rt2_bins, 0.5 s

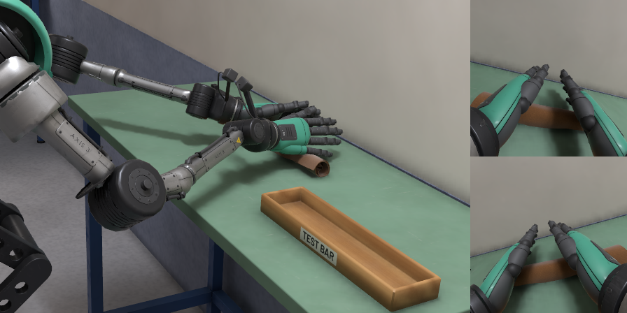R 698 -51 892, 43 73 -53, 90 -39 20, 29, tips 56 104 74, 27 143 97, 4 153 102, -18 145 98, -43 121 87. L 704 -69 892, 38 -76 -52, -92 -33 -20, 30, tips 55 -104 75, 27 -143 96, 4 -153 102, -18 -145 98, -43 -122 85. Base. Camera -149 -1313 1427, 46 81 -36, 88 -48 5

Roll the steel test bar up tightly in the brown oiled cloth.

0 133 128 128 128 128 128 177 128 128 128 128 128 128 128 128 128 128 128 128 130 130 126 133 127 128 128 128 128 175 128 128 128 128 128 128 128 128 128 128 128 128 130 127 128 128 128 128
